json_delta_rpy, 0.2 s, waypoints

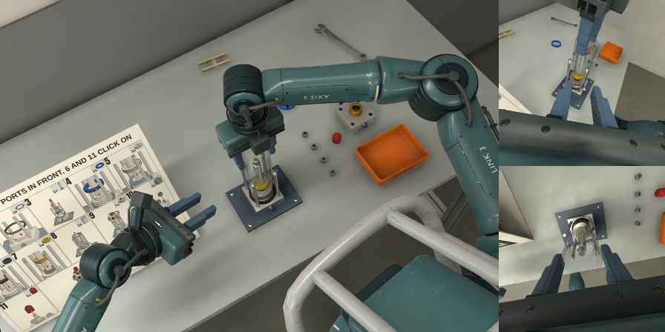R 491 -11 199, 1 1 -100, 1 -100 -1, 56. L 442 124 211, 30 -83 -47, -94 -34 0, 28. Base. Camera 43 138 1019, 46 -14 -88, -47 -88 -11

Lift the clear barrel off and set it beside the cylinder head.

{"right": {"position": {"x": 3.5, "y": -35.9, "z": 60.0}, "rotation": {"roll": -0.1, "pitch": 0.2, "yaw": 0.0}, "grip": 0.42}, "left": {"position": {"x": 33.4, "y": -85.9, "z": -15.0}, "rotation": {"roll": 0.1, "pitch": -0.2, "yaw": 0.1}}, "base": {"forward": -0.7, "left": -0.3, "turn_left": 0.0}}
